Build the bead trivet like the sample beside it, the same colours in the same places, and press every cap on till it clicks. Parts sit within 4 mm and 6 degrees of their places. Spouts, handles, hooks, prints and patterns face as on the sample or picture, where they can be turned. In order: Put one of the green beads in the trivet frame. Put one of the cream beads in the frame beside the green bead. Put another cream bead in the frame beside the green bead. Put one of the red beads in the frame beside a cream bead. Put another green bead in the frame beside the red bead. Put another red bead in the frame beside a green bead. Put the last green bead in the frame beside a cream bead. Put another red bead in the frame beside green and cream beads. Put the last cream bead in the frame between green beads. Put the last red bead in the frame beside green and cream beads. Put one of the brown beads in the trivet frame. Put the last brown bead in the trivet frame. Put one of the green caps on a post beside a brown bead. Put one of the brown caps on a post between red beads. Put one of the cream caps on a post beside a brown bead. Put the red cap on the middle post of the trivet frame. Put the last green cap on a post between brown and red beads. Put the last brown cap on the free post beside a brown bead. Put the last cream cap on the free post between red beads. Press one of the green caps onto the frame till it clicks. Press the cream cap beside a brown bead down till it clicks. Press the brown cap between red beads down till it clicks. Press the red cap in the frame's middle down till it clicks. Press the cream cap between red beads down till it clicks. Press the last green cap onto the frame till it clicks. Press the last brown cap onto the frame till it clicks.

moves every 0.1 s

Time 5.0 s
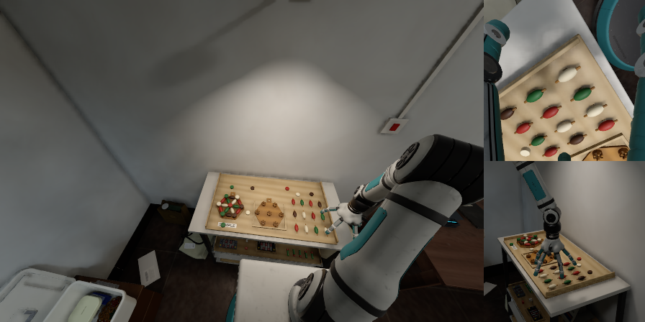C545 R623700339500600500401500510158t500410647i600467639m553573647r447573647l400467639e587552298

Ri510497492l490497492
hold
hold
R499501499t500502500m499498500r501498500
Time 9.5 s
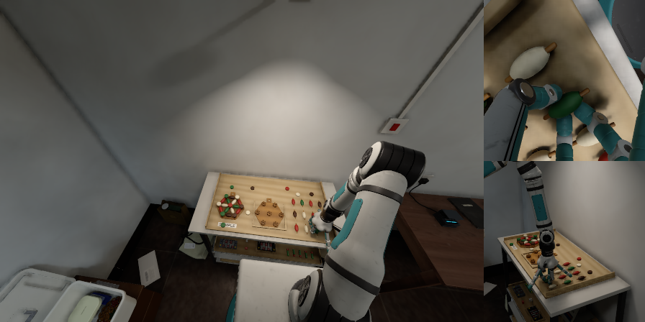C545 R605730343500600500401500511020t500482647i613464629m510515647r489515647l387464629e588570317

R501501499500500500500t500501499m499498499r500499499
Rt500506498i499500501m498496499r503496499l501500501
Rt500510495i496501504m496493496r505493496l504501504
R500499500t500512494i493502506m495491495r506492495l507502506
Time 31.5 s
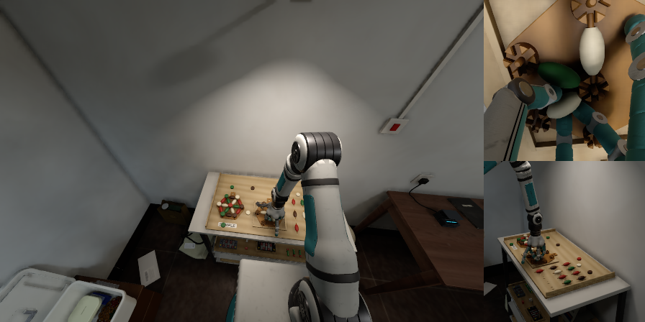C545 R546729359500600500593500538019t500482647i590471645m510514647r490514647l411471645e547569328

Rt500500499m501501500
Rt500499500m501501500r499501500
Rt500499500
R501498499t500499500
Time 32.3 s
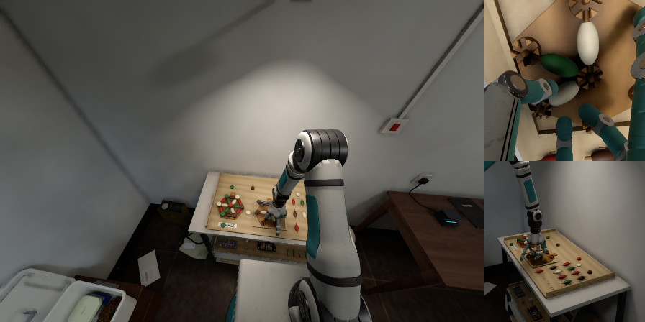C545 R547723358500600500593500536036t500473646i600468640m515521646r485521646l401468640e548564324

R525486489500511500500i510497492l488496491
R534491486500515500500i507498494l491497493
R540496483500517500500i505499496r499501500
R542499481500518500500i503499497m500501500
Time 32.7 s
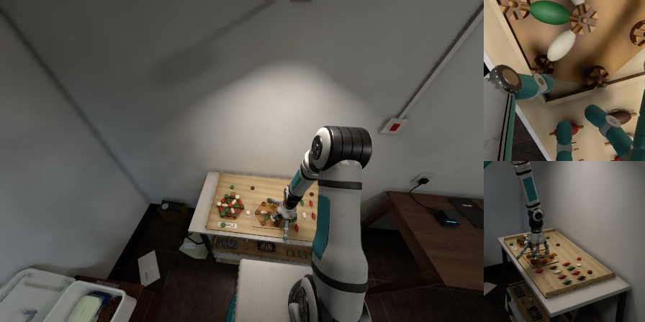C545 R560719353500600500599500516047t500468646i611464631m519525646r481525647l388463630e557560320

R541503482501517500500l499500499
R537506484501515500500
R528507487500512499500i504499496
R520507491500509499500i504499496
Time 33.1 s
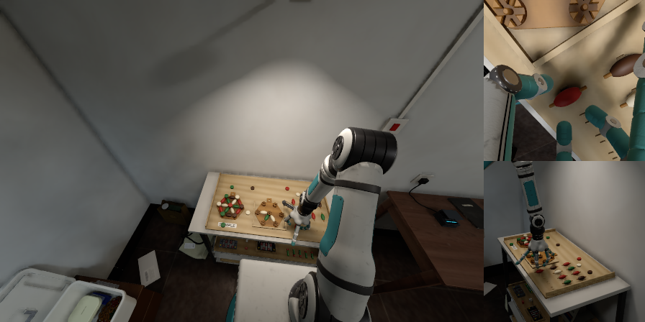C545 R575721346500600501600500493048t500468646i609465633m519526646r481526647l389464631e567561318

R510504495l498499498
Ri504498496
Ri504498496
Rl499500499
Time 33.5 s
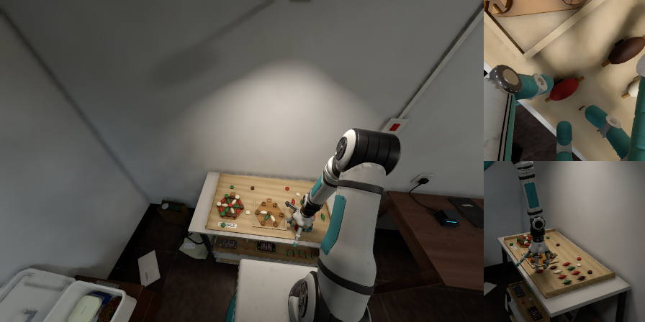C545 R578722345500600501599500489048t500468646i611464631m519526646r481526647l387463629e570561318

hold
hold
R500508499t500503500i501500499m498497500r502497500
R500516499t500506500m496494500r504495500
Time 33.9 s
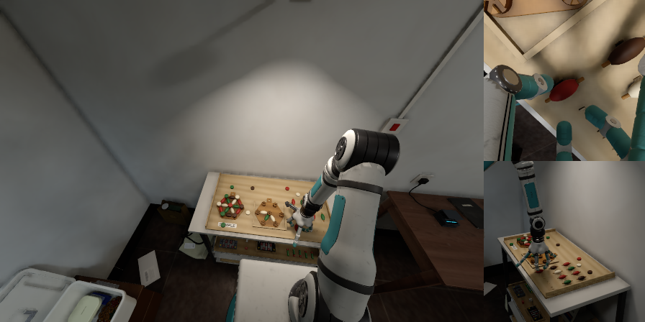C545 R578722345500600501599500489047t500468646i612464630m519526646r481526647l389464630e570563320

R501517499t500509500m494492500r506492500
R501513499499501500500t500510500m494491500r507491500
R500508499t500511500m493491500r507491500
R500504499t500502499m498497499r502498499l499500499
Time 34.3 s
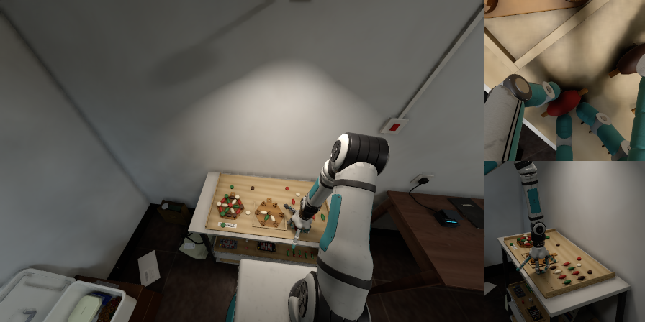C545 R578730345500600499599500488023t500481646i610464631m512516647r488516647l389464631e571568323

Rt500506497i500500499m496494497r504495497l501500501
Rt500502499i502499498m499498499r501498499l499499498
Rt500506498i501500499m497495498r503495498l500500499
Rt500509496i499500501m495493496r505493496l503501502
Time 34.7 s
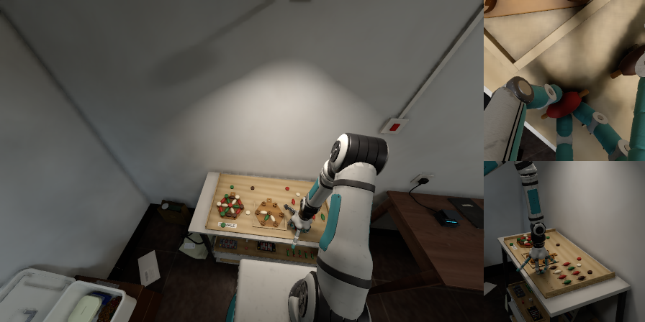C545 R578730345500600500599500488019t500482646i609464632m510514646r490514646l391464633e571568324

R500498499t500510495i495502504m494492495r506492495l505502504
R500490499t500510495i494502505l504502503
R499481499i494502505l503501502
R496477501500502501500i494502504
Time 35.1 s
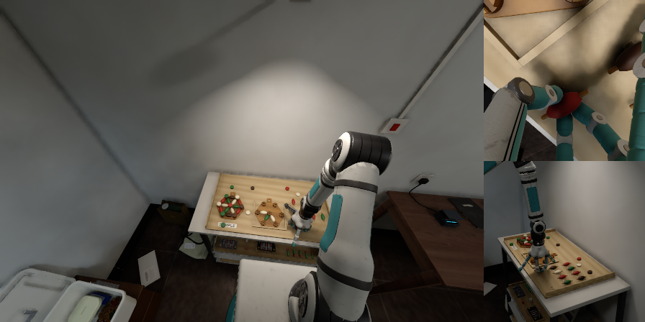C545 R578726345500600500599500488017t500483646i604466637m509514646r491514646l401468641e570565321

R492478504500505501500i496501502l499499499
R487484507500509500500i497501502
R482489509500511500500i495502503
R478493511500513500500
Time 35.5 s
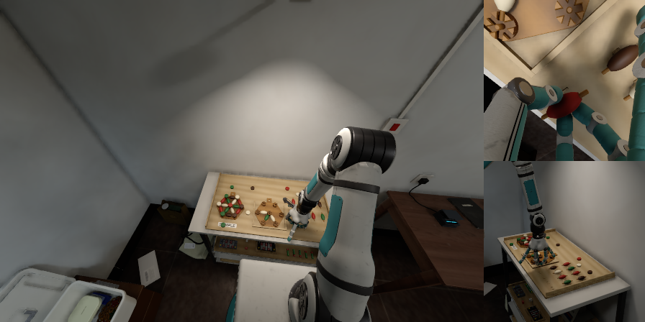C545 R572719348500600500597500477017t500483646i598468641m509514646r491514646l403468642e565559318

R476496512500515500500
R476499512500516500500i497501502r505492496
R476501512500516500500
R477503511501514500500
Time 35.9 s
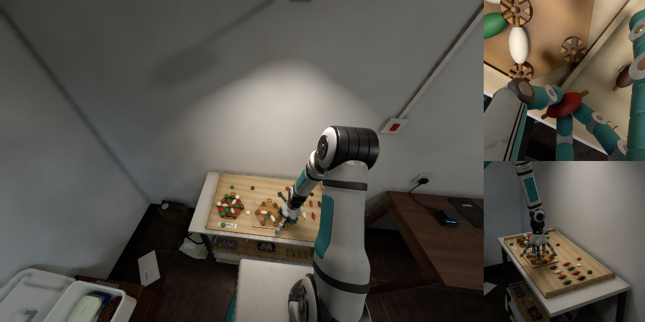C545 R562719354500600499589499455017t500483646i594470643m509514646r491513646l403468642e557560320

R480505509501512501500
R485506507500510501500
R490506505500507500500
hold
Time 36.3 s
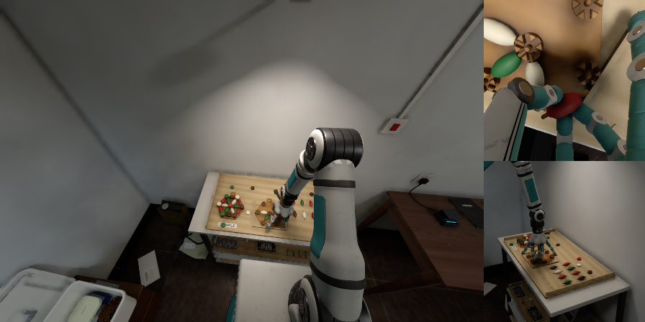C545 R555721357500600500581500442017t500483646i593470644m509514646r491513646l403468642e553563323

R499500500501501501500
R501499499
R501499499500500500500
hold
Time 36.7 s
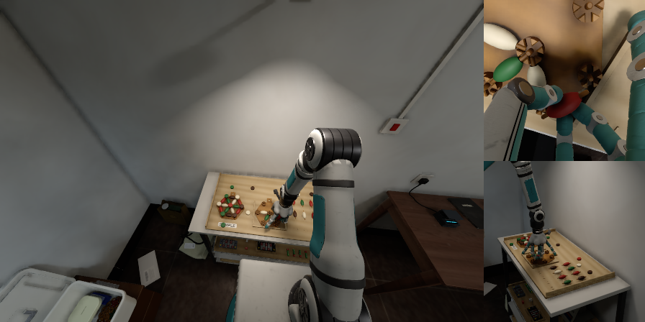C545 R554721358500600500581500441017t500483646i593470644m509514646r491513646l403468642e553563323

hold
R501506499
R502513499
R502514499
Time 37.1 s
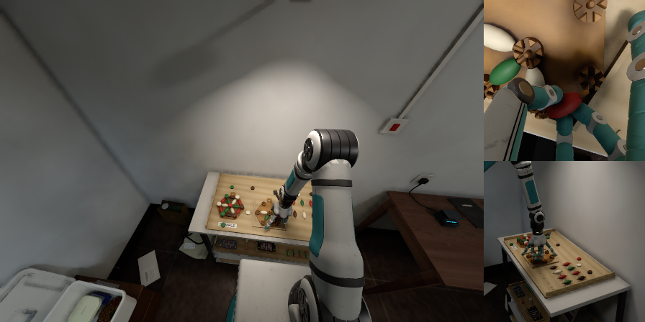C545 R554724358500600500581500441017t500483646i593470644m509514646r491513646l403468642e553565325

R501511499i501500499m496492496
R501507498
R501504499
R501502499i498500501
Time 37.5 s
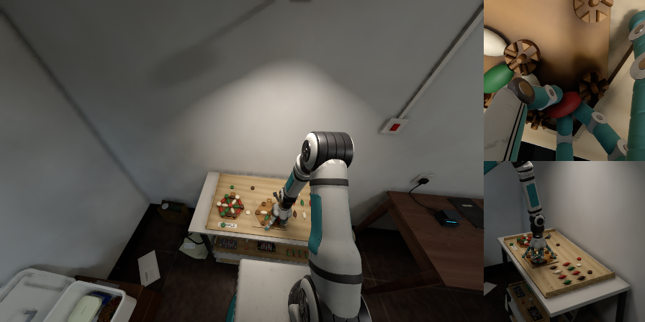C545 R555728357500600500581500441017t500483646i593470643m510513646r491513646l403468642e553568327

hold
hold
Rt500508497m496494497r504494497l498500499
R501500499t500503499i501500500m499498499r501498499l499500500
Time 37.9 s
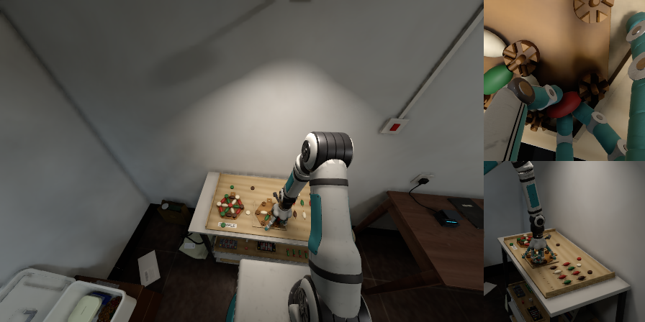C545 R555729357500600500581500441017t500483646i592470644m510513646r491513646l403468642e553568327

Rt500500499i501500499m500501500r500501500
Rt500499499
Rm501501500r499501500l501500500
Rt500499500l501500501
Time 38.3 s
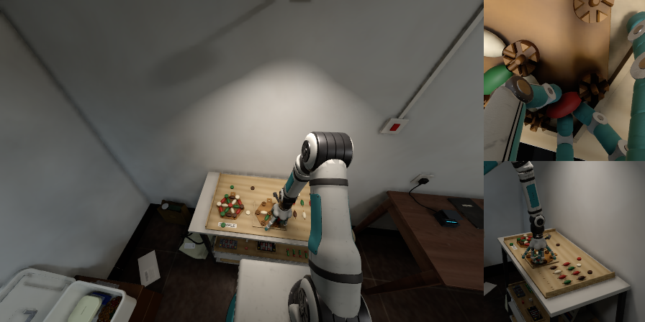C545 R555729357500600500581500441020t500481646i592470644m510515646r490515646l403468642e553569327

R500498500t500499500i503499499m502502500r498502500l498499499
R500490500t500495500i504499498m503504500r497504500l496499498
R502481500t500491500i511496493m505507500r495507500l491497494
R508479503500498500500t500489501i512496492m507509500r493509500l490497493
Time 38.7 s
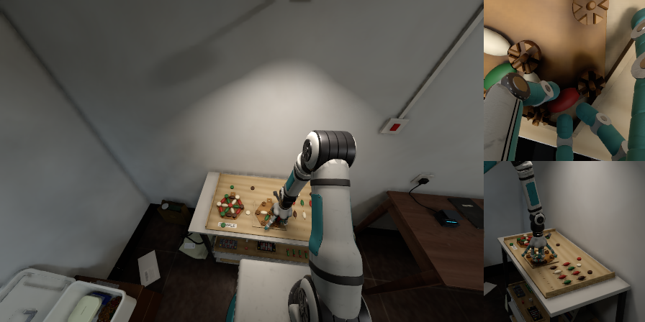C545 R555726358500600500581500441026t500478646i595469642m512517646r488517646l401468640e553565325

R516481508500495500500i512496491l493498495
R525486516500492500500i509497492m504505500r496505500l494498495
R533491521500488500500i507498494l495499496
R540495525500486500500t500499500l495498495
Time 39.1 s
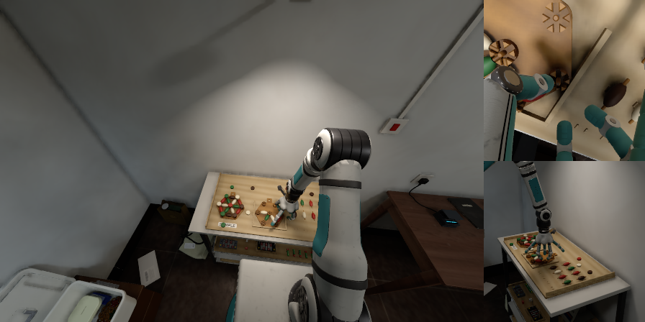C545 R565719364500600500587500451047t500469647i610464631m519525646r482525646l391464633e559563323

R543497527500485500500
R544499528500484500500l497499497
R544501528500484500500l496499496
R541504527500486499500
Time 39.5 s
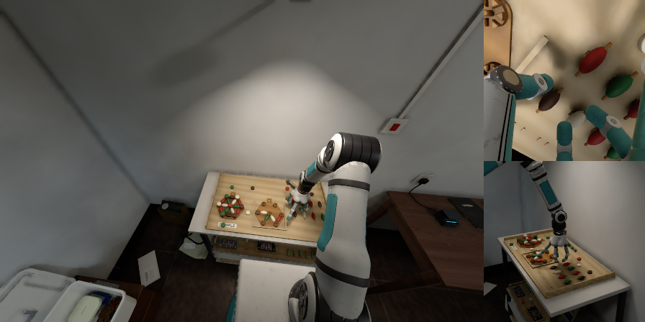C545 R583719377499600500596501473048t500468647i613464629m519526646r481526646l390464632e569569325

R536506523501488499500
R528507517501490500500
R520507512500493500500l498499498
R510504506
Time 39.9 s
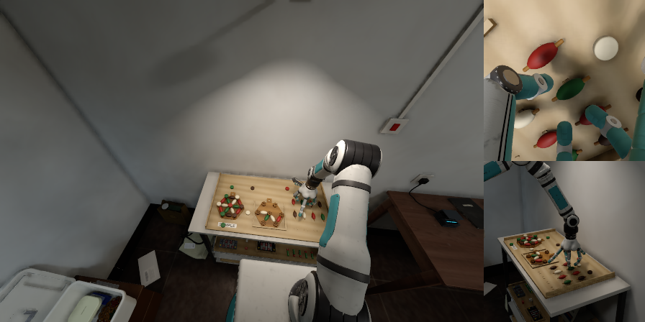C545 R596722385499600499599501488048t500468647i613464629m519526646r481526646l390464631e575577328

R503501501501499499500l497499497
hold
hold
hold
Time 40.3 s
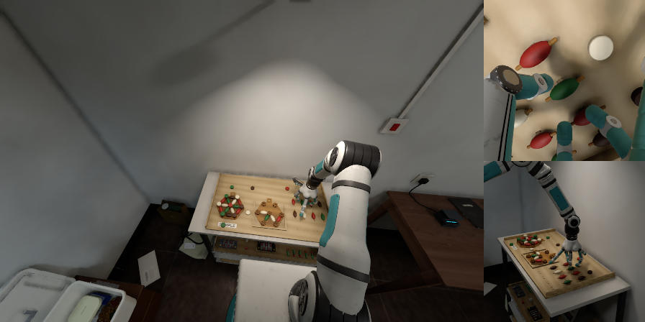C545 R597722386500600500599500489048t500468647i613464629m519526646r481526646l389464631e576578328

hold
R499499500
hold
R499499499
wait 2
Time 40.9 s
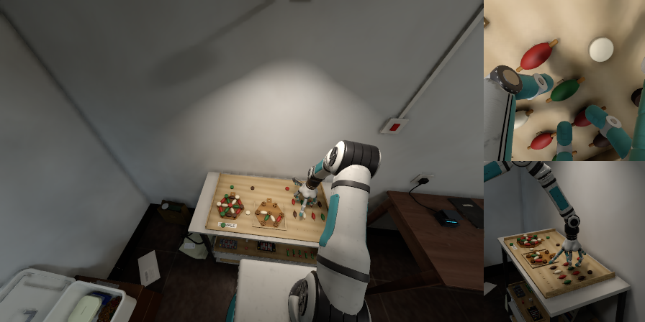C545 R596722386500600500599500489048t500468647i613464629m519526646r481526646l389464631e575578328

hold
R501507499t500504500m498498500r501498500
R501515499t500507500m496495500r504495500
R501517499t500510500m494492500r505492500
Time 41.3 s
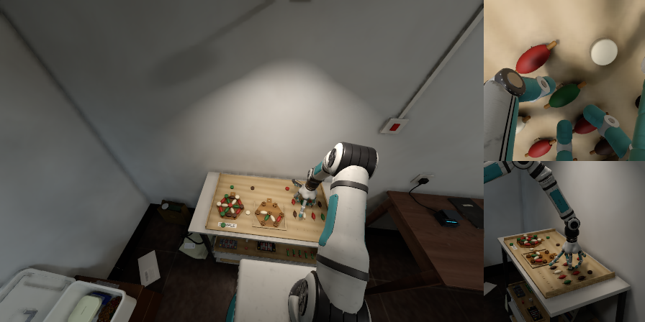C545 R596727386500600500599500489040t500473647i613464629m517523646r483523646l389464631e576580329

R500513499t500511500m494491500r507491500
R500508499t500511500m493491500r507490500
R500504499t500505500m497496500r503496500l498500498
Rt500504500m497496500r503496500
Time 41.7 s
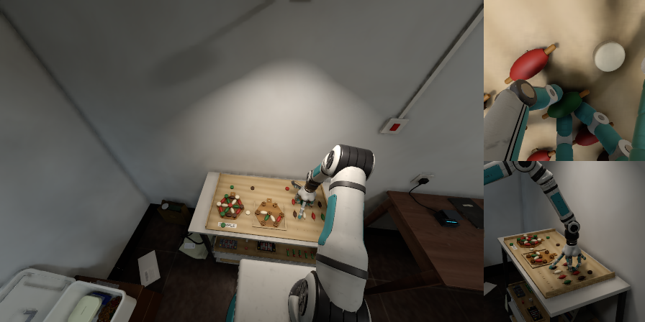C545 R596730386500600500599500489020t500483647i613464629m511515647r489515647l389464631e577583331

Rt500504498m499498499r501498499
Rt500508496i498501502m497495497r503495497l500499500
Rt500512493i494502505m495492494r505492494l503501503
R500498499i493502506l506502505
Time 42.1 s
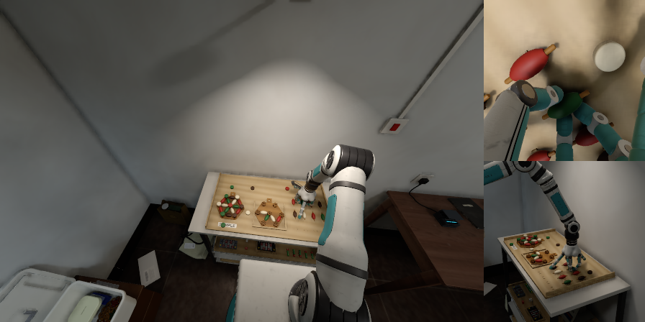C545 R596730386500600500599500489018t500484647i609465633m510514646r490514646l392465633e577584331

R500489499i494502505m495492495r506492495l507502506
R499480499500499501500t500511494i494502505l506502505
R495477497500495501500i494502505r505492496
R489479494500489500500i494502504l503501502
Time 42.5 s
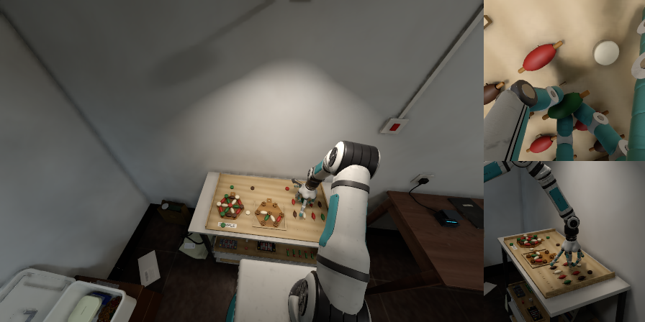C545 R595722385499600500600501494017t500485646i602467638m510514646r490514646l398467639e575578328

R482483491500482500500
R476489488499476500500
R471493487500471500500i496501502r505491495l503501502
R468496486500469500500i495501503
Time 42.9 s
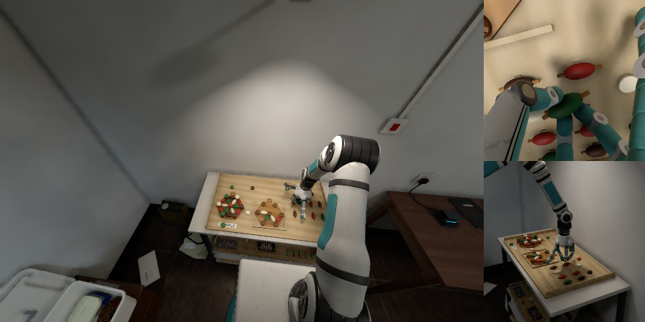C545 R584718380500600500595500532017t500485646i597469641m510514646r490514646l401468640e570571326

R467498485500468500500i495502503l503501502
R467499485500468500500
R468499485500468500500
R468499485500468500500i498501501
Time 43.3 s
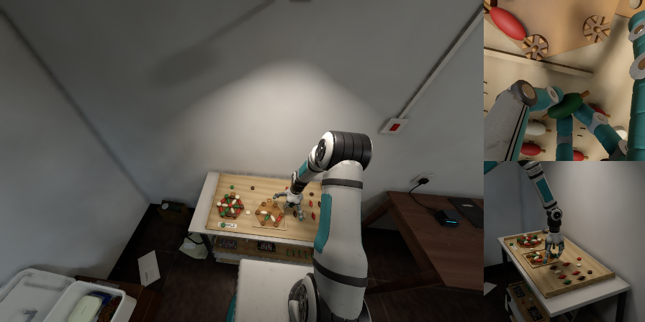C545 R569718374500600500568500573017t500485646i593470644m510514646r490514646l403468642e562567325

R468500485500468501500
R468501485499468501500
R470503486499470500500i498500501
R473505488500474500500
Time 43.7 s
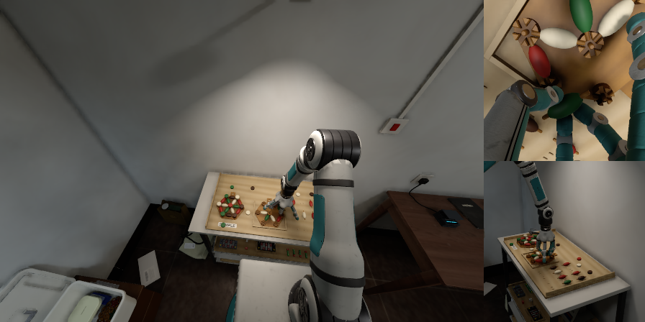C545 R557719369500600499533500594017t500485646i592471644m510514646r490514646l403468642e554565324

R480506490500480501500
R487505493500486501500
R494503495500493500500
R499501498500498500500
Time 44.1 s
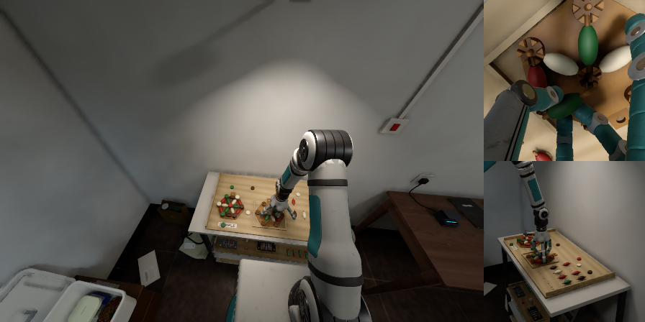C545 R551721366500600500511500599017t500485646i591471645m510514646r490514646l403468642e550565325

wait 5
R501499499
hold
Rm496492496r504491495
hold
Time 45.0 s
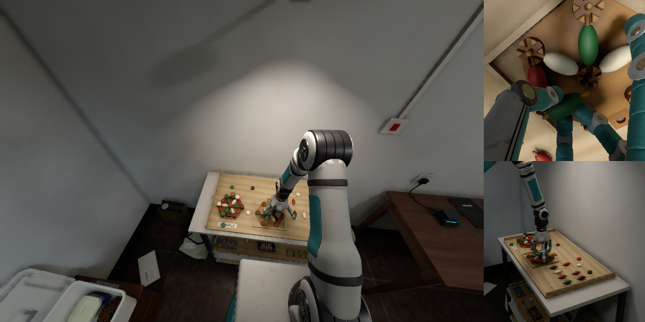C545 R551721366500600499511501599017t500485646i591471645m510514646r490514646l403468642e550565325

hold
R501506499
R501512498
R501513499
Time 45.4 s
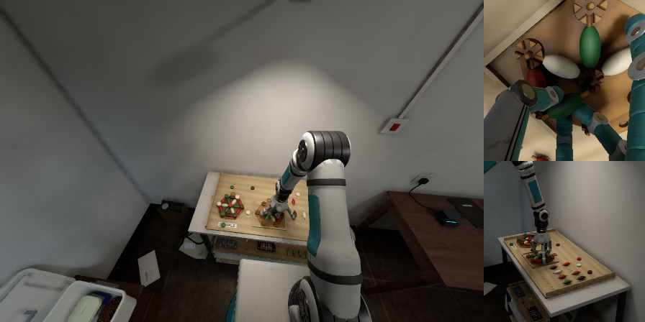C545 R551723366500600499511501599017t500485646i591471645m510514646r490514646l403468642e550568327

R501511499
R501508499
R501504499
R501501499
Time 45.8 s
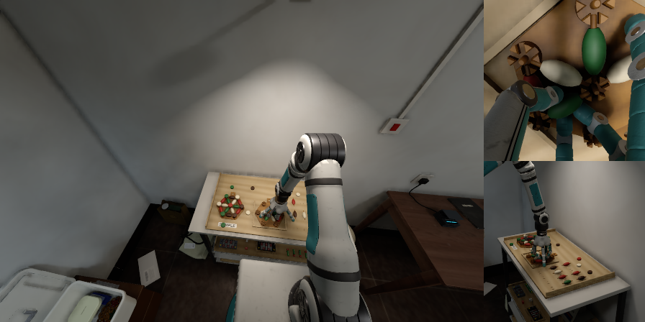C545 R551728366500600499511501599017t500485646i591471645m510514646r490514646l403468642e550571329

hold
hold
R500500499t500506497m498496498r502495498
Rt500501500m500499500r500499500
R501500499t500499500m500501500r500501500
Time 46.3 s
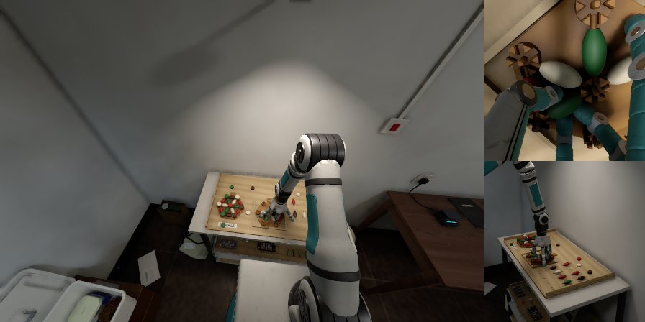C545 R551728366500600499511501599019t500483647i591471645m511515647r490515647l403468642e550571329

Rm501501500r499501500
Rt500499499
Rm501501500r499501500
R500498499
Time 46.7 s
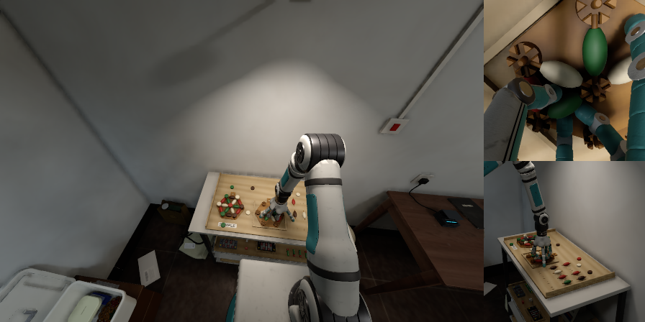C545 R551729366500600499511501599022t500482646i591471645m511516647r489516647l403468642e551571329

R500490499t500496500i501500499m502503500r497503500l499500499
R502481499t500491500i512496493m505506500r495506500l492497494
R508478499500505500500t500489500i513496492m507509500r494508500l488496491
R515481499500511500500t500490500i514496491m506508500r494508500
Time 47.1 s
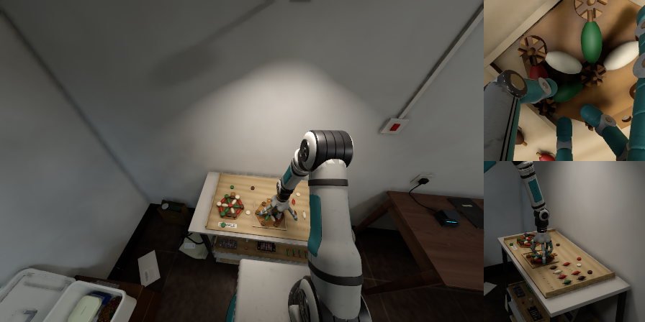C545 R553721366500600499516500599039t500472646i601467639m517523646r484522647l395466636e551566325

R524487498500518500500i511497492r497505500l492497493
R531492498500524500500i509497492m501502500l495498495
R537494498501529500500l496499496
R540496497501531500500i503499497
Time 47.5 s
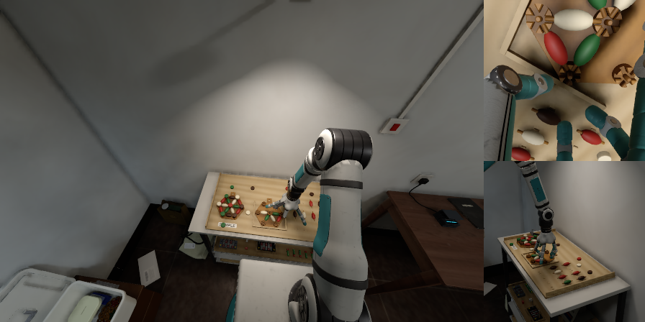C545 R567718365500600500552500586047t500468646i609465633m519526646r482526647l389464630e559563322

R541498496500532500500i502499498
R541500497500532500500
R541500497500532499500i504499496
R541499497500532499500
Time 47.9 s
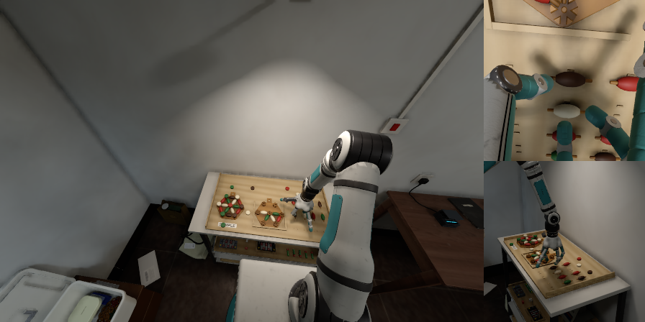C545 R584718364500600500586500551047t500468646i609465633m519526646r482526647l388464629e569564321

R541499498500532500500
R541501497500532500500i502499498
R538504497500530499500
R533507497500526499500
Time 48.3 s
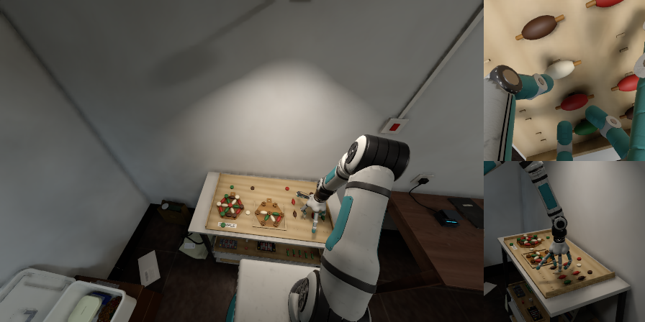C545 R601719364500600500600500507047t500468646i609465633m519526646r482526647l388464629e579567319

R525507498500520500500i504499496
R518507498500514500500
R509504499501507499500
hold
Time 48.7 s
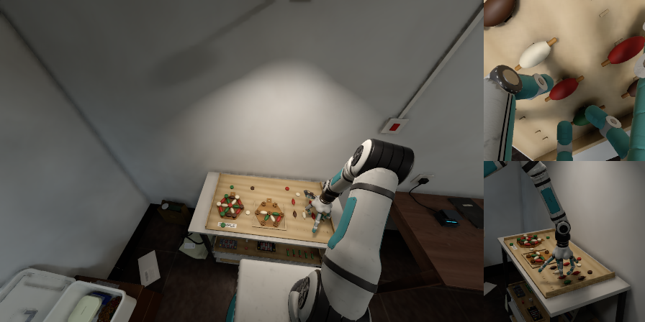C545 R608722363500600500599500489047t500468646i609465633m519526646r482526647l388464629e584570319

R499499499500500500500
hold
R500499499
R500500499t500501500i504498496m500499500r501498500
R500508499t500505500m497496500r503496500
